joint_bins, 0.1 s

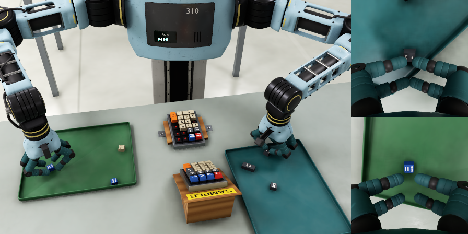R joints 88 71 -95 104 88 -80 -90, 472 -334 25, 6 4 -100, -55 84 0, 13, tips 19 -15 109, 19 15 109, -19 15 110, -19 -15 109. L joints 87 68 -98 123 -95 88 -79, 375 268 8, -9 8 -99, -69 -73 0, 6, tips 19 11 109, 19 -11 109, -19 -7 107, -19 7 107. Torso joints 657. Base. Camera 1044 -3 781, -72 -1 -70, -1 100 0

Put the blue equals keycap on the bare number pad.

128 128 128 128 128 128 128 31 128 128 128 128 128 128 128 128 128 128 128 128 129 126 130 129 132 130 142 0 128 128 128 128 129 128 128 128 128 128 128 128 128 128 128 128
